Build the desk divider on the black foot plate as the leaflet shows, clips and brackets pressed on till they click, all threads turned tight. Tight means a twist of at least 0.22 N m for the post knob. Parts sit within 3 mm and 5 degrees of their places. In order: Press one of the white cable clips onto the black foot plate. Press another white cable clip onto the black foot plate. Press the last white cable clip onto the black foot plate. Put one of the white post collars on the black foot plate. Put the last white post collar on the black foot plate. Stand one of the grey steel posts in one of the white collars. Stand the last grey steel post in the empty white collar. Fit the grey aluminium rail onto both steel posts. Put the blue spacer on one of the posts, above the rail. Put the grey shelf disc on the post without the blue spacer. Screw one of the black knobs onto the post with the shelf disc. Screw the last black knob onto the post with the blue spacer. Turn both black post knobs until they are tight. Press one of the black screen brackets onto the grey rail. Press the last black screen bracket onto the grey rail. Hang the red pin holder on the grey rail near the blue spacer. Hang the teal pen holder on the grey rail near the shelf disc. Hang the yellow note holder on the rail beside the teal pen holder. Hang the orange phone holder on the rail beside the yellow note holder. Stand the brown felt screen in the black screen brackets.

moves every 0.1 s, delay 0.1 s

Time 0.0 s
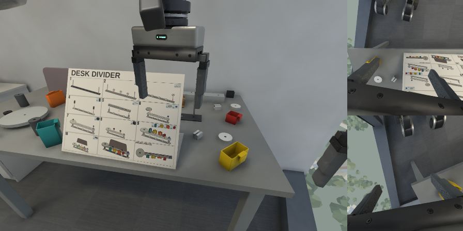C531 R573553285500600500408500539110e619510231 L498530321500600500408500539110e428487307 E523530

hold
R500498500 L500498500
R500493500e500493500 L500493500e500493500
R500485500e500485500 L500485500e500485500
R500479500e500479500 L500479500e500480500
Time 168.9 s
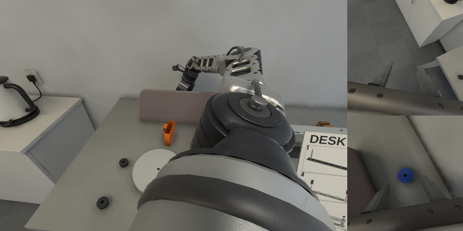C538 R503606425460591515536500593070e547534352 L383547211457582538566500575055e435505124 E432538

hold
R499503500
R497508501
R494515501
R492520502
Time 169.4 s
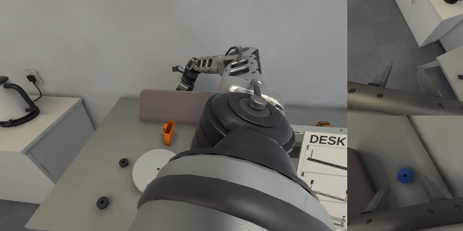C538 R503607426460591515536500593070e546534352 L383547211457582538566500575055e435505124 E432538

R492520503
R493517503
R495515502
R495514502e486509502
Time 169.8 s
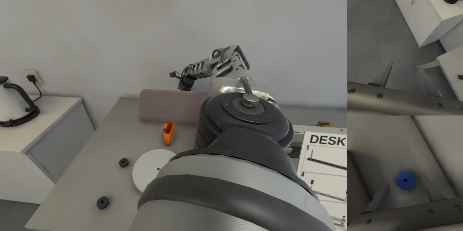C538 R500615426460591515536500593070e537535355 L383547211457582538566500575055e435505124 E432538

R496512501
R497510501
R498505501
R499502500
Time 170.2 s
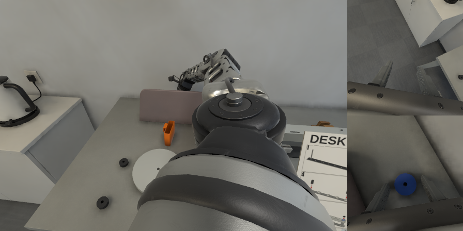C538 R498620427460591515536500593070e532538356 L383546211457582538567500575055e435505124 E432538

hold
hold
R500500500500500500472
hold
hold
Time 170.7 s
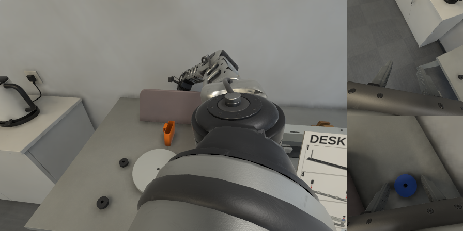C538 R498621427460591515536500593065e532538356 L383546211457582538566500575055e435505124 E432538

hold
R500497500
R500493500500500500494
R500487500
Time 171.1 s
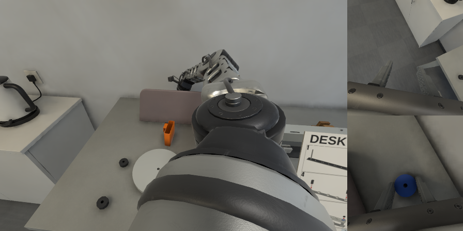C538 R498620427460591515536500593046e532538356 L383546211457582538566500575055e435505124 E432538

R500480500
R500479500
R500484500
R500491500
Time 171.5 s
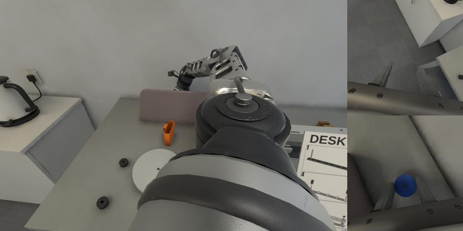C538 R498612427460591515536500593046e537535355 L383547211457582538566500575055e435505124 E432538

hold
R500499500
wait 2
R504498499500502500500
R509495499500504500500
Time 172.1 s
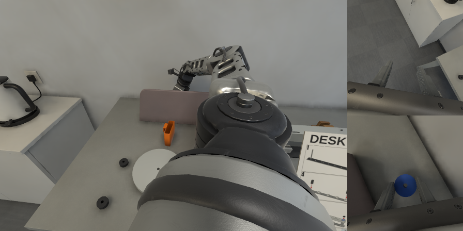C538 R498611427460591515536500593046e539534355 L383547211457582538566500575055e435505124 E432538

R516489498500507500500
R524485497500510500500
R532480496500513500500
R538477495499516500500e536494482
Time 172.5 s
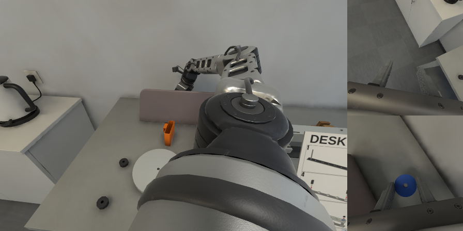C538 R505607426462591519545500589046e548534351 L383547211457582538567500575055e435505124 E432538

R541476495500517500500e534491480 Le501498500
R541476495500517500500
R541475495500517500500
R541474495500518500500
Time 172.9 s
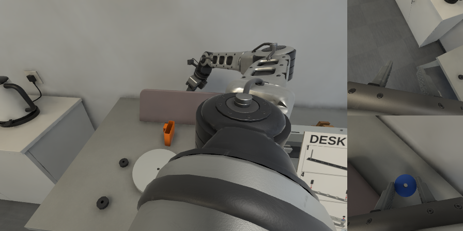C538 R522596424468591528566500575046e563530343 L383547211457582538566500575055e435505124 E432538

R541475495500518500500
R541476495500517500500e518491482
R541476494500517500500e517492481
R540477494500517500500
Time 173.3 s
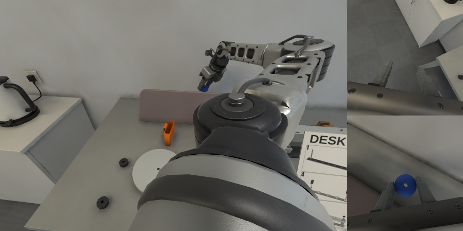C538 R540585422477591535583500556046e572526334 L383547211457582538566500575055e435505124 E432538

R535479495500515500500
R529483497500512500500
R520489498500508500500
R512494498500505500500
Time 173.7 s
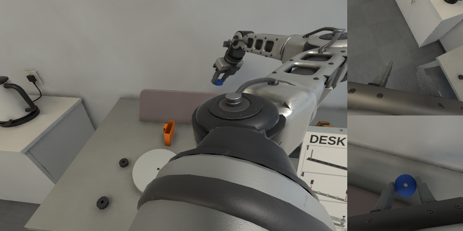C538 R555576420485590540594500535046e577521327 L383547211457582538566500575055e435505124 E432538

R505497499
hold
hold
B498500500
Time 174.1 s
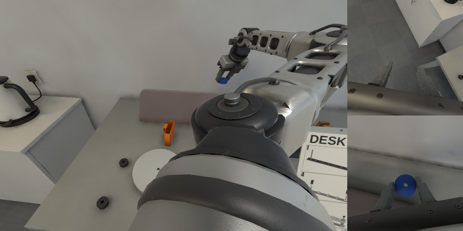C538 R558575419487590541595500531046e578520326 L383547211457582538566500575055e435505124 E432538

R500500500 B490500500
B475500500
B461500500
B453500500
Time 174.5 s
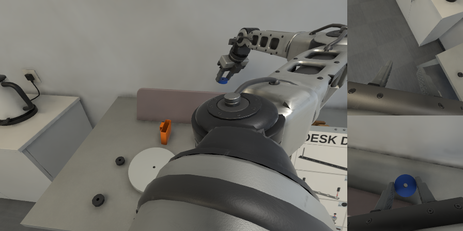C538 R559575419487591540595500531046e576520327 L383547212457582538567500575055e433505125 E432538

B456500500
B467500500
B484500499
B497500494
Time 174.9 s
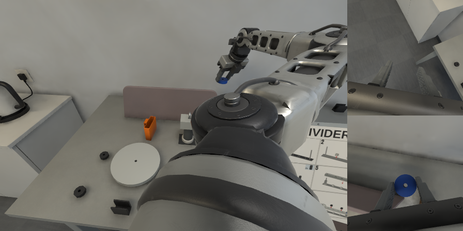C538 R558575419486590541595500531046e576520327 L383546211457582538566500575055e434505125 E432538

B502500482
B502500468
R503500500 L501499501 B501500454
R503500500 B500500443
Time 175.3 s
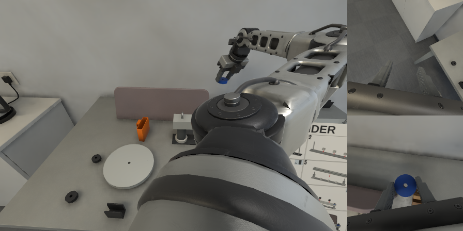C538 R558575419487590541595500531046e576520327 L383547211457582538567500575055e437505123 E432538

B499500434
B499500429
L500500501 B500500427
R500500500 B500500429
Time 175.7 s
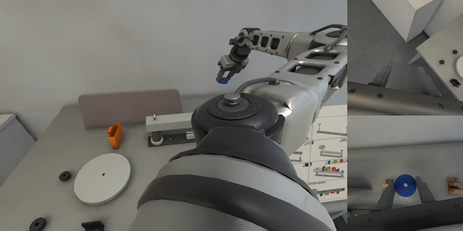C538 R559575419487590541595500531046e575520328 L383547212457582538566500575055e438505122 E432538

L500500500 B500500434
B500500442
B500500452
R499499500 B500500464
